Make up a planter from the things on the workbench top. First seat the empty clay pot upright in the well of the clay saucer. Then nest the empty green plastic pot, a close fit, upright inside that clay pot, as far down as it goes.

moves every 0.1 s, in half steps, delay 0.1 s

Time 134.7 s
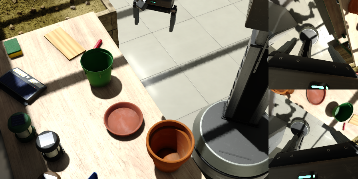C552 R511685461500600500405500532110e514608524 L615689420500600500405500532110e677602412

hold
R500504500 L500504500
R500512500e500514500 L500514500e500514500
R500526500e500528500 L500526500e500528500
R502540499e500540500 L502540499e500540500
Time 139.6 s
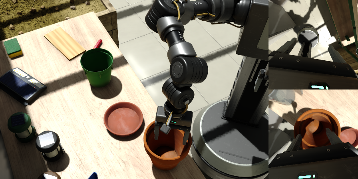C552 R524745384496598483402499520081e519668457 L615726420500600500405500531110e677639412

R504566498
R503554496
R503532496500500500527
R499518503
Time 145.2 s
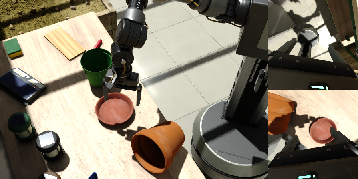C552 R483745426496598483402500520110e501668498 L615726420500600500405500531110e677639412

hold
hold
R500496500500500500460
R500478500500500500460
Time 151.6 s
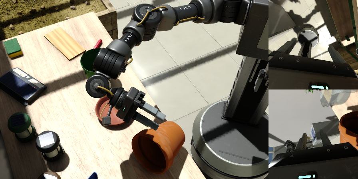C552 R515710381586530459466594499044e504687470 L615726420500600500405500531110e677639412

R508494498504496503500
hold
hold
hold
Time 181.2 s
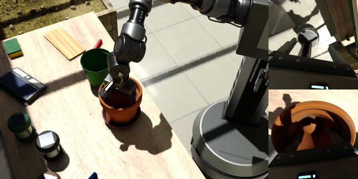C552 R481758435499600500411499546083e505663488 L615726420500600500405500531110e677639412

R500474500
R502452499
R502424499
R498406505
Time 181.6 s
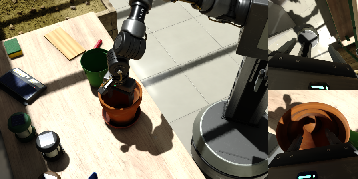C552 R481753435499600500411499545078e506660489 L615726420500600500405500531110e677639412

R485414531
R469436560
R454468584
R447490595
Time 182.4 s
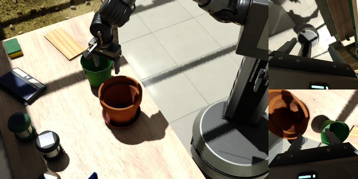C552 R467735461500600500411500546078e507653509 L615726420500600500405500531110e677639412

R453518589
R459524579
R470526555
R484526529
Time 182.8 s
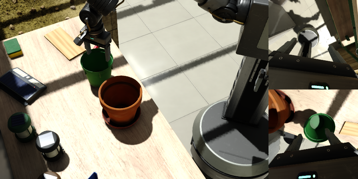C552 R457738480500600500411500545078e505657520 L615726420500600500405500531110e677639412

R495516512
hold
hold
hold
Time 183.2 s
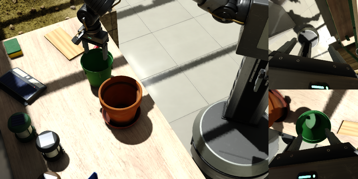C552 R455742484499600500411499545078e504660522 L615726420500600500405500531110e677639412

R500500500
hold
hold
R500500500
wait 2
R500518500
R500540500
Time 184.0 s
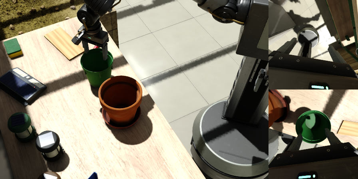C552 R454742484499600500411499546078e504660522 L615726420500600500405500531110e677639412

R500564500
R500572500
R500562500
R499542498500500500521
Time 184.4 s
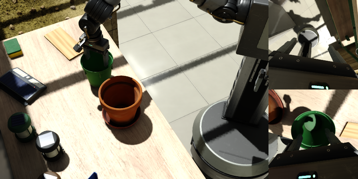C552 R454754484499600501411499546078e500667523 L615726420500600500405500531110e677639412

R502520499
R502508499
hold
hold
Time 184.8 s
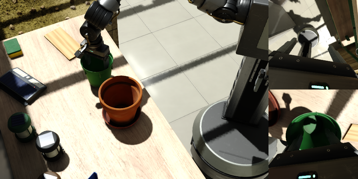C552 R454760484500600501411499546078e499670523 L615726420500600500405500531110e677639412

hold
hold
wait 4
R503498501
hold
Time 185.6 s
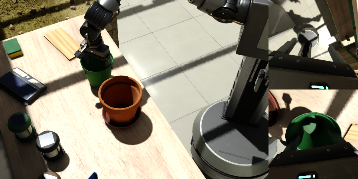C552 R454760484499600501411499546095e499671523 L615726420500600500405500531110e677639412

hold
hold
R500484500
R500466500
R502438499
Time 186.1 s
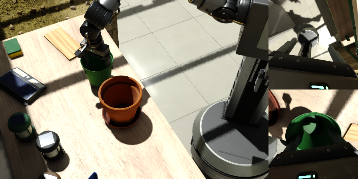C552 R454758484500600501411499546095e499670523 L615726420500600500405500531110e677639412

R505416497
R507396492e531436481
R509390486e540424469
R514386475e548420458
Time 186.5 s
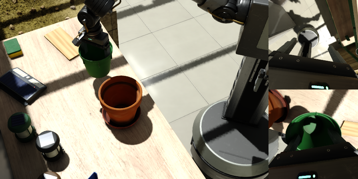C552 R455740483499600500411499546095e503661522 L615726420500600500405500531110e677639412

R521394464500500500500e545432453
R531408444
R541430428
R547460411
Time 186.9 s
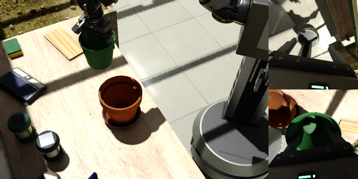C552 R460720474499600500411499546095e512646512 L615726420500600500405500531110e677639412

R553484401
R557498399
R557500399
R553500405
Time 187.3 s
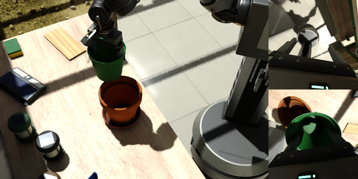C552 R471716453499600501411499546095e517642500 L615726420500600500405500531110e677639412

R548498413
R536498433
R525498454
R512498480
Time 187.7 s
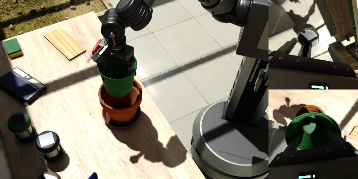C552 R480716436499600501411499546095e520642489 L615726420500600500405500531110e677639412

hold
hold
hold
hold
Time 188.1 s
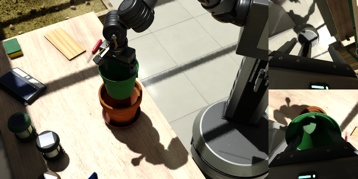C552 R481716435499600500411499546095e520642487 L615726420500600500405500531110e677639412

R500520500
R498546501
R498572501
R498584501
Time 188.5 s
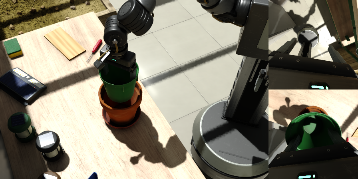C552 R481723435499600500411499545095e518644488 L615726420500600500405500531110e677639412

R500584500
R502576499
R504564498
R503556501
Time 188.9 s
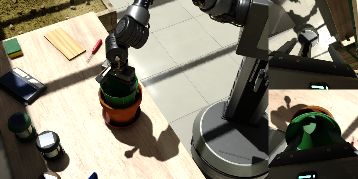C552 R480740435499600501411499546095e511653489 L615726420500600500405500531110e677639412

R501546502
R501538502
R500526500
R501516502
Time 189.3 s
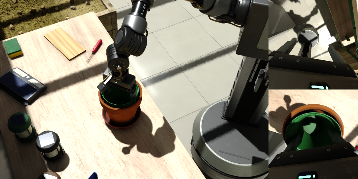C552 R481750435499600500411499546095e507658489 L615726420500600500405500531110e677639412

R501514502
hold
hold
R499506503502500499490
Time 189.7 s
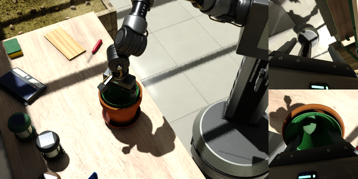C552 R481750435499600500411500546095e507659489 L615726420500600500405500531110e677639412

R499500503502500499490
R498496501500498500490
R500488500500498500496
R503476501
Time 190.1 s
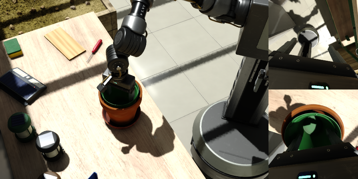C552 R480750435500600500411500545081e507659489 L615726420500600500405500531110e677639412

R503460501
R500438500
R500420500500500500529
R502408499
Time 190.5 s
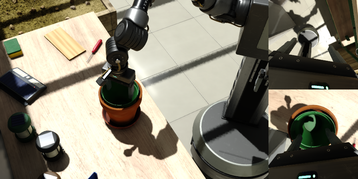C552 R480740435500600500411500545081e510655490 L615726420500600500405500531110e677639412

R502406499
R502416499
R500428500
R500446500
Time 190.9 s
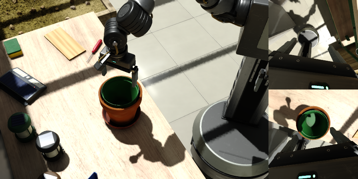C552 R481721435500600500411500545110e517646488 L615726420500600500405500531110e677639412

R500464500
R500482500
hold
hold
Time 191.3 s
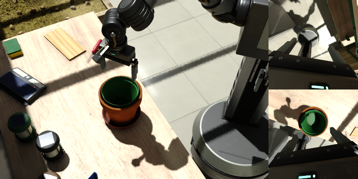C552 R481714435500600500411500545110e521642486 L615726420500600500405500531110e677639412

hold
hold
hold
hold
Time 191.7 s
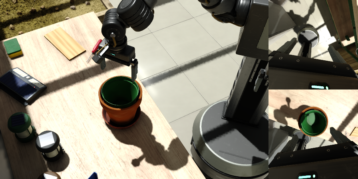C552 R480715435500600500411500545110e521642486 L615726420500600500405500531110e677639412

hold
hold
hold
hold
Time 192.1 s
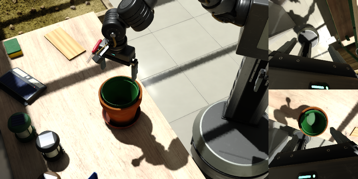C552 R481715435500600500411500545110e521642486 L615726420500600500405500531110e677639412

done
